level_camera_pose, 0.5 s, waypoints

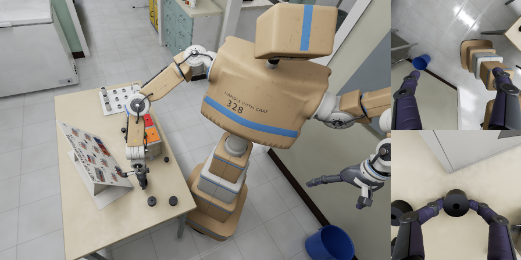R -176 1072 482, 0 100 0, -29 0 96, 38, tips 0 -27 146, 0 28 146. L 490 577 245, 0 100 0, -90 0 43, 126, tips 0 74 146, 0 -74 147. Base. Camera 1093, 8 78 63, 100 -10 0
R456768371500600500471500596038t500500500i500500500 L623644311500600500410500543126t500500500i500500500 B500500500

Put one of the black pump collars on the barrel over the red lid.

R451754378500600500471500596023t500521492i500468488
